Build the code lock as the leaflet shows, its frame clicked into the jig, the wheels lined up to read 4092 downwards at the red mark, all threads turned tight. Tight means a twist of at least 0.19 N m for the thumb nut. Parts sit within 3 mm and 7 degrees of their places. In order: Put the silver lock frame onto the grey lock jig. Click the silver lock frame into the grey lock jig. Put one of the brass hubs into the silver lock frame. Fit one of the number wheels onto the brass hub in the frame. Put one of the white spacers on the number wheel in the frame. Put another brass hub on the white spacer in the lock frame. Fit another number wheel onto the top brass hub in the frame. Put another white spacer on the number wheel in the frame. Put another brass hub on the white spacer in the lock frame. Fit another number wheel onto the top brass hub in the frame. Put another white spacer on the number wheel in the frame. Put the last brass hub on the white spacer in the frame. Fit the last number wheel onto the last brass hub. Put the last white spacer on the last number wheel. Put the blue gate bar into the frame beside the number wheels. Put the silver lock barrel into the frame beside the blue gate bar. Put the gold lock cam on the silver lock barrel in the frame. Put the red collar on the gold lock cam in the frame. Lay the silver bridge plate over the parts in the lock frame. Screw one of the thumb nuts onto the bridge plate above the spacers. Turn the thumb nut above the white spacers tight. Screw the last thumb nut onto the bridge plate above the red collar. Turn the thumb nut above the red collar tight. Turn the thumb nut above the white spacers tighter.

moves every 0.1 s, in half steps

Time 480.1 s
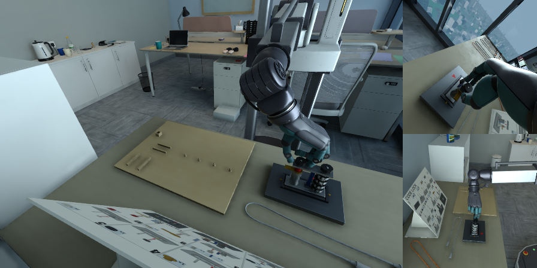C536 R558586332503600495598496482025t515527622i524568623m506567623r492531578l482532570e539533361

R498498498502444498500m500495500
R498498498502474498500t500505500m500495500
Rt499500500i500497501m500500499
Rm500501499
R498500500502500500500t500500499i500496500
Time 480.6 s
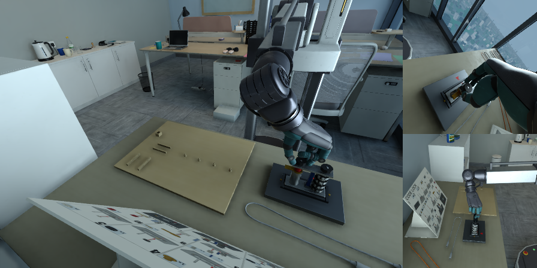C536 R558585332505600497600495500021t515529622i524565623m506566623r492531578l482532570e537533353

Rt500504499i500499500m500498500
R498500500500516500500t501509497i499496499m500495499r500499498l501500499
R498500500500542500500t501513496i499494498m500493498r500499496l501499496
R500500502500570500500m500494498l502499496
R500500502500590500500t502509498i499495499r500499496l502499496
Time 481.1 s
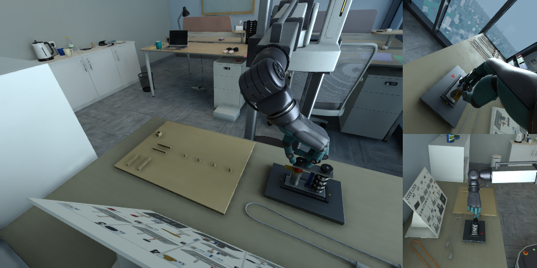C536 R558586332503600496595496470017t514532622i524564623m506564623r492531575l482532567e538533362

R500498502500600500500t502510497r500499496l502500496
R500498500498604500500t502511497i499494499r500499496l501499496
R500500500498604500500t502512496i499493498m500494498r500499496l501499496
R500500500498604500500r500499496l500499496
R500500500500604502500r500499496
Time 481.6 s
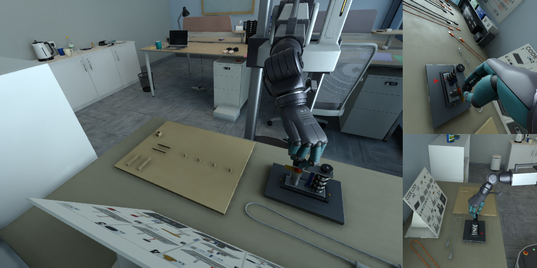C536 R558586332499600496530497405017t511532622i524564623m507564623r492529571l484530561e555533383

R500500500500602502500t507512496r500499496l500500498
R502498500498600502500t510511497i499492499m499495498r500499496l500500498
R504498500498600502500t513511497r500500496l500501498
R506498498500600502500t510510498i499493499m500497499
R508498495500602502500t511509498i498492499m500497500r500500497
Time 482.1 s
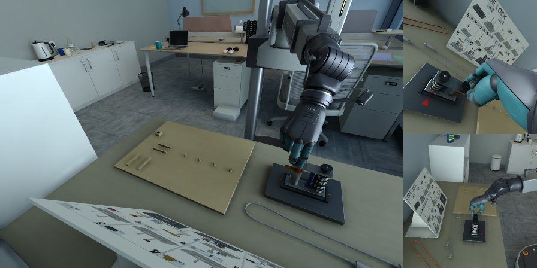C536 R557586333496600500433498426007t507539619i524563623m506558621r492528566l483531557e577533382

R508498495500606502500r500500497
R506498494500606502500t509507498
R503498492502606502500
R503498492502604502500
R501498490502604502500t510508498
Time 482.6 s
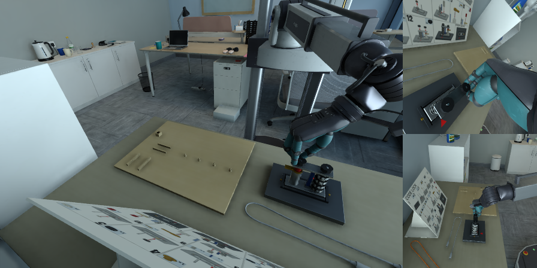C536 R558586333497600503401496516006t505538620i523562623m506557621r492528564l483531556e589533358

R499500490502604500500t511509498i499493498m500497499
R497500490504600500500t507506499i500496499m500498499r500500499
R495498490504586500500t502501500i500499500m500499500r500500499
R493498490502552500500t501499500i500501500m500501500r499500500
R493498492502494500500t502498500r499500500
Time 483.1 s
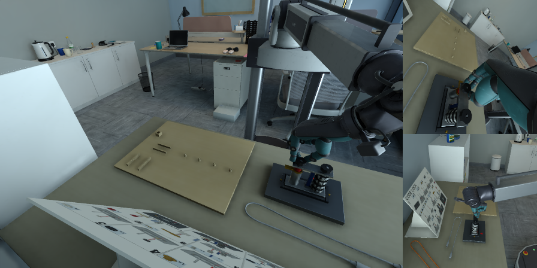C536 R558586333499600505434495575007t502539619i524563623m506559622r492528564l483531556e582534336

R496500494502446500500t503498500i500501500m500500499r500500499
R498500496500414500500t504499500i500502500m500500499r501500500
R498500498500400500500t504496500i500504500m500503499
R500500500500396500500t509491502i500507500m500508500r500501505l500500502
R500500500500396500500t513490502i500505500m501510501r499501505l500499506
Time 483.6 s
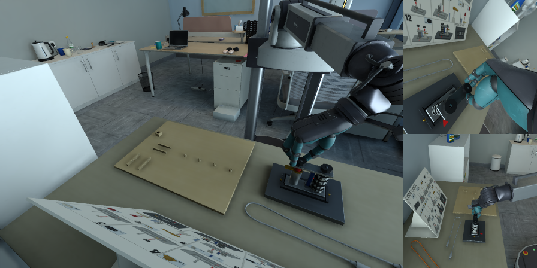C536 R558586332496600505400496499022t507529621i524568624m506565622r493529567l483531558e589533356

R498500500498396500500t514491502i500502500l499500510
R498500502498396498500t506497501i500500499m500502501r499502509l499501507
R498500504498396498500t501501500r499502507l500501504
R498500504498398498500r499502506l500501502
R498498502496400498500l500501505
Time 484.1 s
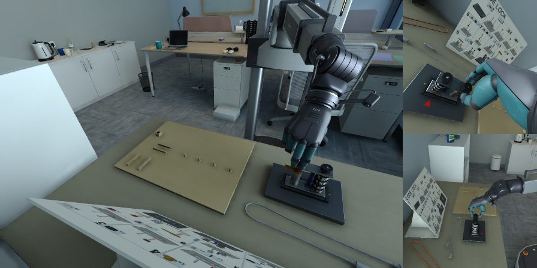C536 R558586332495600500445497416029t516525622i523569623m506569623r491531577l482532566e579533380

R496498500496400498500t499501500
R496500500498402498500
R496500500500402496500
R496500500500400496500
R496498498500396496500
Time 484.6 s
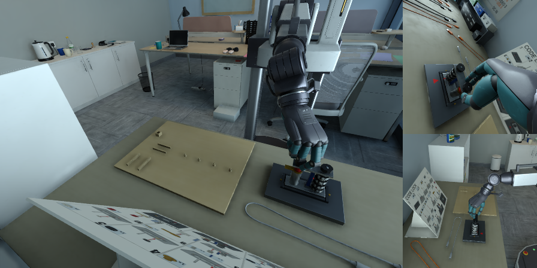C536 R558586333497600496536497407028t515526622i523569623m506569623r491532578l482532570e557533384

R496498498500394496500
R498500498500396496500
R498500500502394496500
R498498500504398496500t500501500m500498500
R498498498504412496500t500504500i500497500m500495500
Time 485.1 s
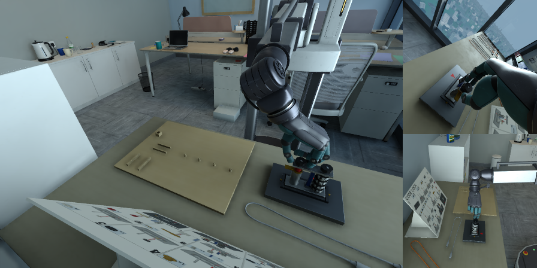C536 R558586332502600495595497468028t515526622i523569623m506569623r491532578l482532570e539533363

R498498498504432498500
R498498500504462498500t500504500m500495500
Rt500504500i500497500m501500500
Ri500497500
Rt500499500i500497500
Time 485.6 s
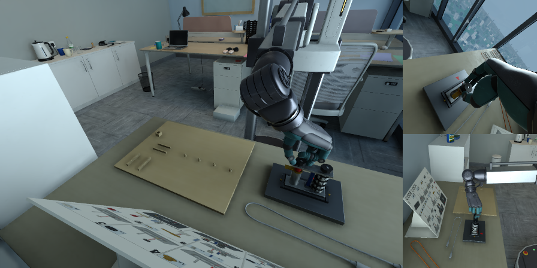C536 R558586332505600497600495500020t515530622i524565623m507566623r491532578l482532570e537534353

Ri500496500
R498500500500506500500t501505499i500499500m499496499
R498500500500532500500t501510497i499497499m499494498r501499496l501500498
R498500500500560500500l502499496
R500500502500582500500
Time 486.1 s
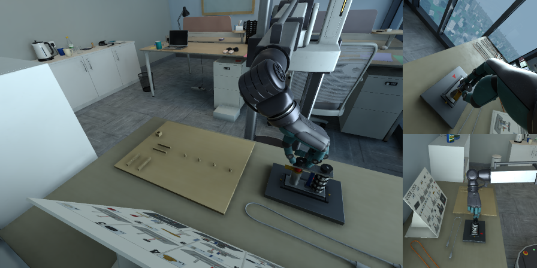C536 R558586332503600497595496469018t515532622i523565623m506565623r492531576l483532567e538534360

R500500502500596500500t501509497i499495499m500494498r500499496l502499496
R500500500498604500500t501510497r500499496l501499496
R500500500498606500500i499494499m500493498r500499496
R500500500498604500500t501511497r500499496l501499496
R500500500498602502500r500499496l501500497
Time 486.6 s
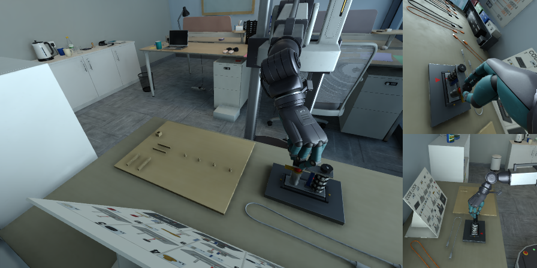C536 R558586332499600496528497404018t511532622i523565623m507564623r492530571l484530561e553533382

R500500500500602502500r500499496l500500497
R502500500500600502500t508511497m500495498r500499496
R504498498498600502500t508510497i499495499r500499496l500500498
R504498498498600502500
R506498498500602502500t511510498i499493499m499496499r500500496l500501499
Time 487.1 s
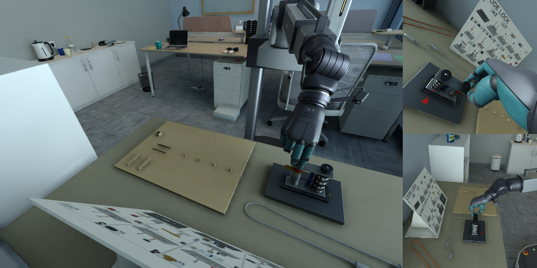C536 R557586333496600499438497421008t505538619i523564623m506559621r492528566l483530557e576533383

R508496495500604502500i500493499
R504498494500606502500
R504498494502606502500
R503498492502606502500
R501498492502606502500t511509498i499493498m500496499
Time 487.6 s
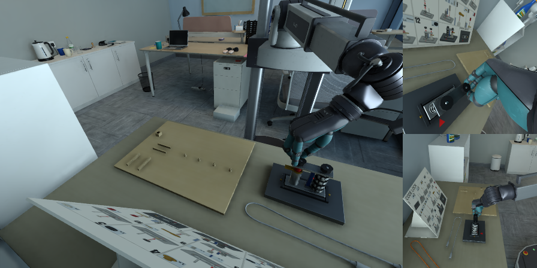C536 R557586333496600503400496509006t504539619i524562623m506558621r492528565l483531557e589533361

R499498492504604500500
R499498492504602500500
R497498490504590500500t512503499i499497499m500501500r499501501l500500502
R495498490502574500500t512494502i499503500m501507501r499501506l500500505
R495498492502546498500t511487503i500507501m501512502r499502512l500500510
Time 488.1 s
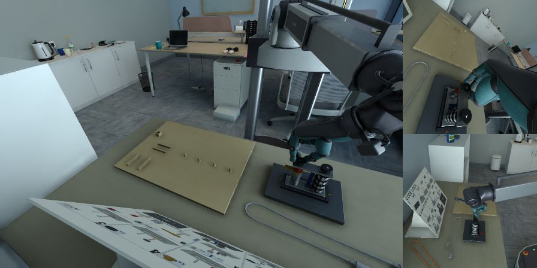C536 R558586333499600505435495575005t503540619i524562622m506558621r492529566l483531558e582534337

Rt512486503i500507501m501512502l500500508
R494498494t514487502i499506500m500508501r500502507
R496500498502500500500t510492501i499502500m500503500r500501503l499502506
Rt508494501
R498500500502496500500t504497500
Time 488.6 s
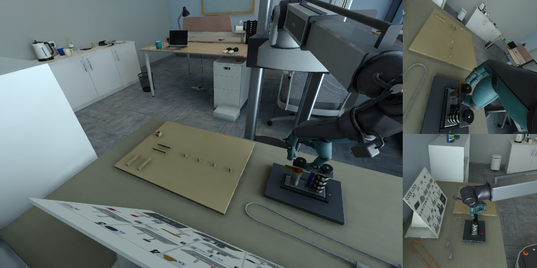C536 R558585332500600506440495580031t518524622i523569623m506570623r491531578l482532569e580534334

R498502498500472500500t502498500
R498502498500442500500t500499500
R500502502500414500500t498500501
R500502502500394500500t497500501
R500502504500386500500t496500501
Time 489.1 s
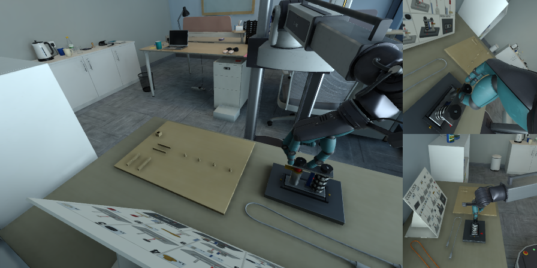C536 R557585332497600505402496521029t520525622i523569623m506569623r491531578l481533570e588533349

R500502504500386500500t495499501
R500502502498384500500t494499501
R500502502498384500500
R498502504498386500500t495499500
R496500504496390500500t499501500
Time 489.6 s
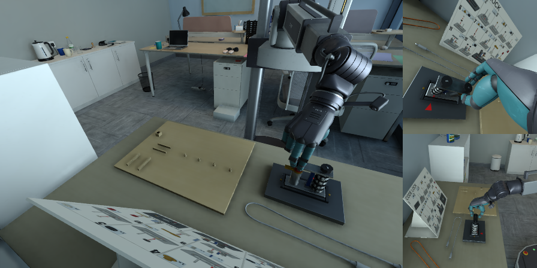C536 R558586332495600501435498424030t513525623i523569623m506569623r491531578l481533570e581533378

R496498502498404496500t501501499
R494498500501420490500t502503500i500497500m500499500
R494498498501448490500t501506500i500494500m500495500
R496498498i500493500
R498500500500496498500t500506500i500493499m500495500
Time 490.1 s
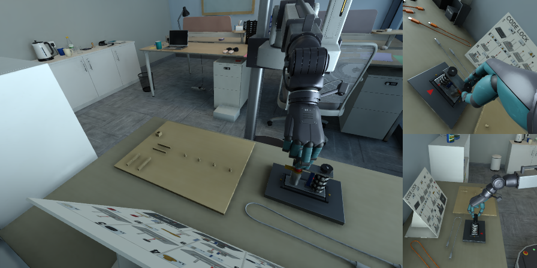C536 R558586332500600500479500402020t515530623i524564623m506565623r491531578l481533570e567532384

R498500500t500501500i500499500m500495500
Rt501504498i500497499m500498499
Rt502518493i499490498m499492497r500499497l501499498
Rt503528488i498484496m499487494r500499496l502499496
Rr500499496
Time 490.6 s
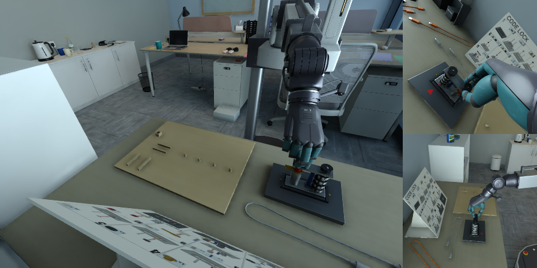C536 R558586332500600500479500402015t515532622i525562623m506562622r492530576l482532568e567532384

Ri497485496r500499496l502500496
Rr500499496l502499496
R498500500500514500500r500499496
R498500500500532500500r500499496l501499496
R498500500500548500500r500499496l500499496
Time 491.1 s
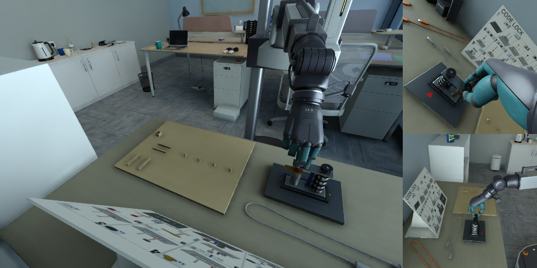C536 R558586332501600500464501407015t512532622i524561623m506562622r492529571l484530562e569532384

R496500500500558500500
R496500500500562500500t508526489m500488495r500499496l500500497
R496500500502564500500t510529487i497486496m500486494r500499496
R496500500502564500500t511533484i496484495m499484493r500500496
R496500502500564502500t512536481i496482494m498482491r500500497l500501499
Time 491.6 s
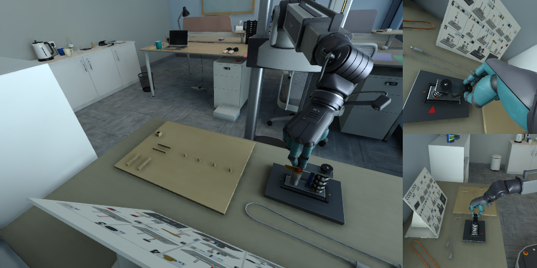C536 R558586332501600500418500442013t509533621i525560622m506562622r492528566l483530557e581532377

R496500502500558502500t513536480
R496500502502548500500t515536480m500484492r500501497
R496500502502530500500
Ri494481493
Rt515535481m500488494
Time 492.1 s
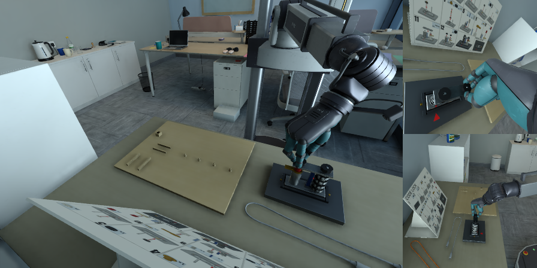C536 R558586333499600500405500469011t510534621i525561623m505559621r492529564l483531556e586532369

hold
hold
Rt516535480i496478492m501489495
Rt514531485i497481494m501491496
Rt506514495i499492498m500496498
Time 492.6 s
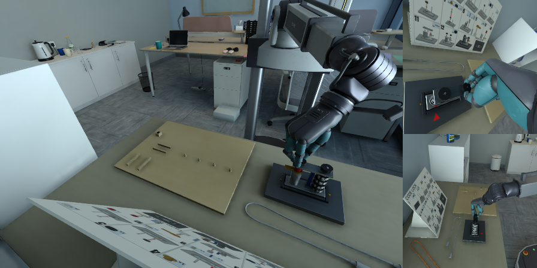C536 R558586333499600500405499469012t510533621i524562623m506559621r492529564l483531556e586532369

R498500496500500498500t499500500i499500500m499500500r500499500
Rt499499500i499501500r500499500
Ri499501500m500501500r500500499
Rt501500499i500501500r500501500
Rt501499499i500502500m500503499
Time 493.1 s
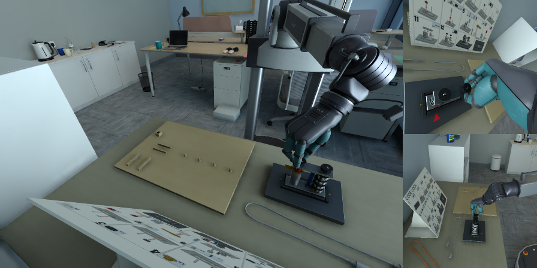C536 R558586332500600500405500469017t509530621i524564623m505560621r492529565l483531557e585532369

Rt503495499i500506500m500508500r500500502l500500502
Rt505491500i500508500m501514501r500499505l500500506
Rt506492501i500506500r499502510l500500510
Rt504497501m501505501r499502508l500500506
Rm501499501l500500506
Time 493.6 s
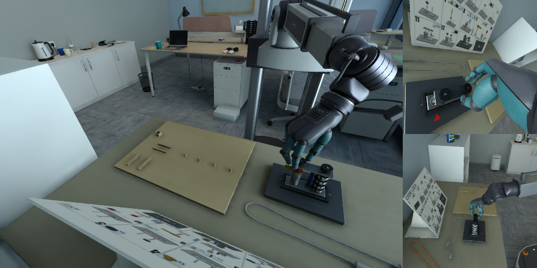C536 R558586332500600500405500469035t515522622i524571623m506573622r492530574l483531565e585532369

Rt501502500r500501503l500500504
Rr500501503
Rt500501500
Rl500501502
hold
hold
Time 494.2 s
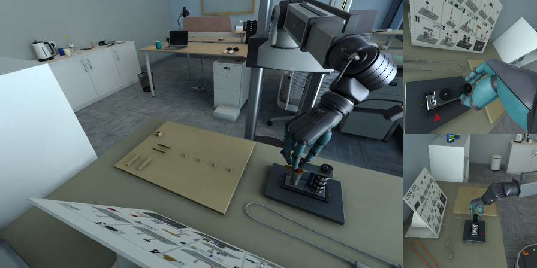C536 R558586332500600500405500469032t515524622i524571623m506571623r492531578l482531569e585532369

Rl500501501
Rl500501501
hold
hold
R500498500502476506500
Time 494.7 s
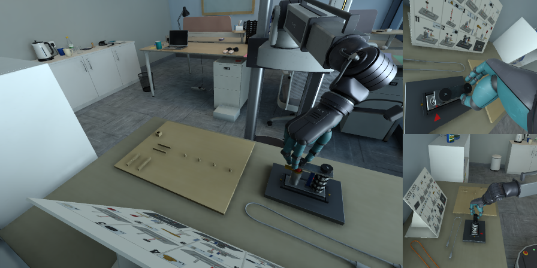C536 R558586332499600501406500467032t515524622i524571623m506571623r492531578l482532570e585532369

R502496498503450512500
R502498500501430508500l500500501
R500500502500418502500
R496500502498414498500
R494498500498414498500
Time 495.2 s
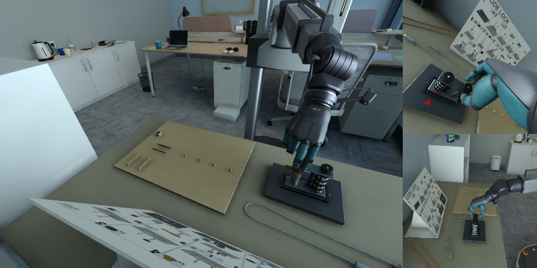C536 R558586332495600499451497413032t515524622i524571623m506571623r492531578l482532570e578533382

R494498500502426494500
R496498498503442490500t500501500i500498500m500498500
R496498498503466490500t500505500i500495500m500495500
Rm500495500
R498500500500498498500i500495500m500495500
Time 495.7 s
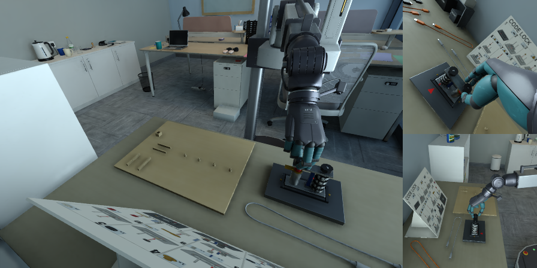C536 R558585332500600501484501401024t515528622i524567623m506567623r492531578l482532570e566532383

Rt500504500i500495500m500495500
Rt500504500i500495500m500495500
Rt500501500i500495499m500494500
Rt501506498i499497499m500496498
Rt502520492i498490497m499489495r500499497l501500498
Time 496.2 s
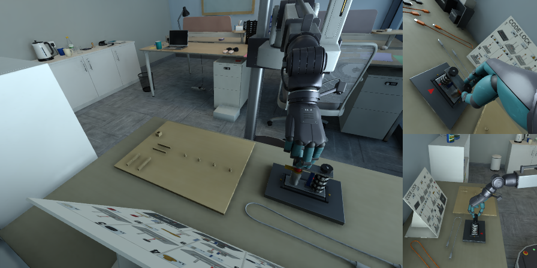C536 R558585332500600501484501401018t515529622i524563623m506563623r492531578l482532570e566532384

R498500500t504533484i497483495m499483491r500499496l502499496
Rt505536481i497481494m499481490
Ri497481494r500499496l502499496
R498498500500504500500r500499496l502499496
R498498500500520500500r500499496
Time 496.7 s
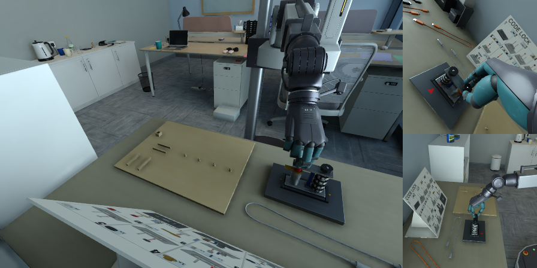C536 R558585332500600501483501401015t514532621i525562623m506562623r492530573l483531565e566532384

R498500498500538500500i496481494r500499496l501499496
R498500498500554500500t507535482r500499496
R498500500500566500500
R498500500500570500500t512535481i496483494m498480490r500499496l500500498
R496500500502572500500
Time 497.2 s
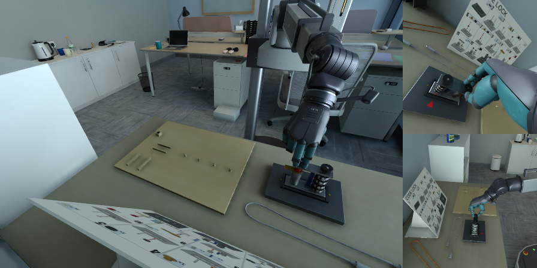C536 R559586332501600500432501427014t508532621i524560622m504563623r492528568l484529560e577532380

R496500500502572500500t515535481m499478489r500499496l500501499
R498498498500570502500i497481493m503484492r500500496l500501499
R496498500502560502500
R498500500502548500500
R498500498500528500500m499481491r499501498l501501499
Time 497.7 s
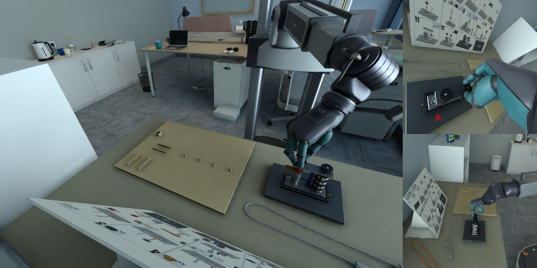C536 R558585332500600500405500470012t510533620i526559622m507562623r492528565l483530558e586532369

R498498500500510500500t515534481i494483494m498480490
hold
hold
hold
hold
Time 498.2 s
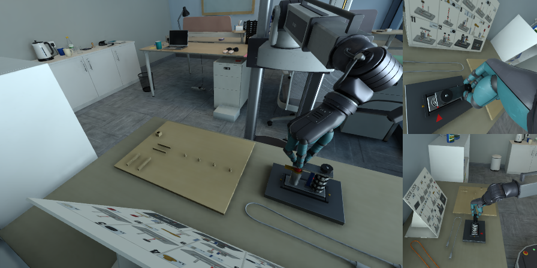C536 R558585332499600500403499474013t512533621i525560622m503561622r492529564l483531556e587532368

R496500500t508520492i497489497m502490496r500500499
Rt500502500i500499500m500499500r500500499l500500501
Rt499500500i500501500m500501500r499500500l500500501
Rt500500499r499500500l501500500
Rt501500499i500501500m500501499r499500500l501500500
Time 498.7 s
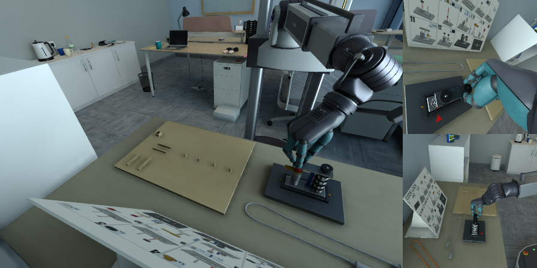C536 R558585332500600500403500474017t511530621i525562623m503562623r491529565l483531557e586532367

Ri500501500r501500500
Rt501497500i500505500m499504500
Rt503493501i500512500m501508501r500501506l500500506
Rt504492501i499511499m502508501r499501507l500499507
Rt503496501i499505500r499501505l499501507
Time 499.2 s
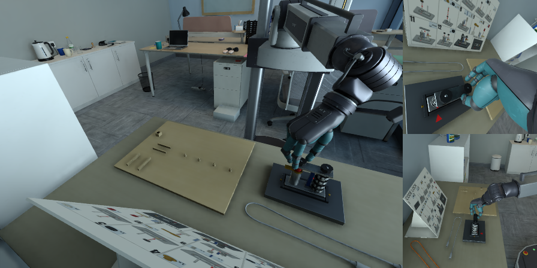C536 R558585332500600500403500474033t514523622i525573623m504570623r492530571l483530562e586532367

Ri499499500m502502500r500501503l500500504
Rt500501500r500501503
Rt500501500m501500500r500501503l500501503
Rr500501503l500501503
Rr500501503
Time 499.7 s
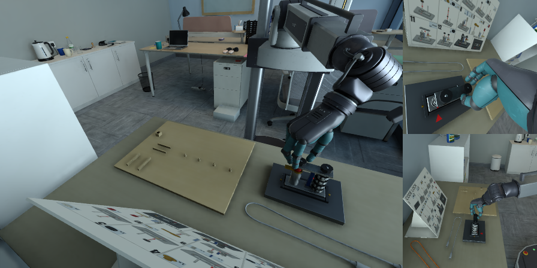C536 R558585332500600500403500474032t515524622i524571623m506571623r492531575l482532566e586532367

Rl500501502
Rr500500502l500501504
hold
hold
hold
hold
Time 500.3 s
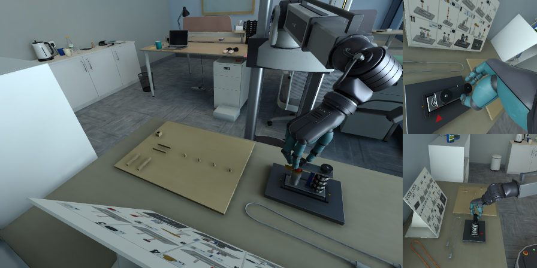C536 R558585332500600500403500474032t515524622i524571623m506571623r492531578l482532570e586532367

hold
hold
R500498500502474506500
R500498500503446510500
R498500502503424508500
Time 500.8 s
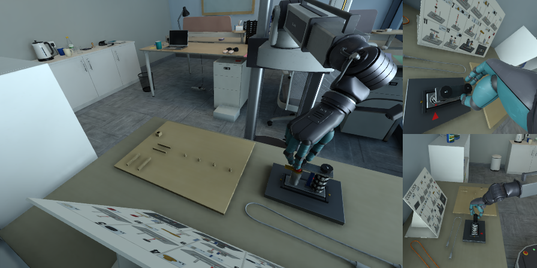C536 R558585332496600501410497456032t515524622i524571623m506571623r492531578l482532570e586532372

R498500502500410502500
R496500502498404500500
R496498502498406498500
R496498500502418494500
R494498498503434490500t500502500i500499500m500498500
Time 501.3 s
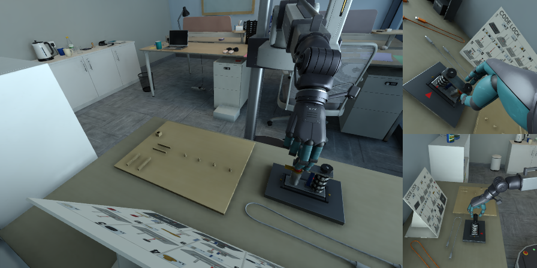C536 R559586332496600500473499404032t515524622i524571623m506571623r492531578l482532570e570532384

R496498498501462492500t500505500i500496500m500494500
R496498498500486496500
Rt500505500i500496500m500494500
Rt500504500i500496500m500494500
Rt500504500i500496500m500494500
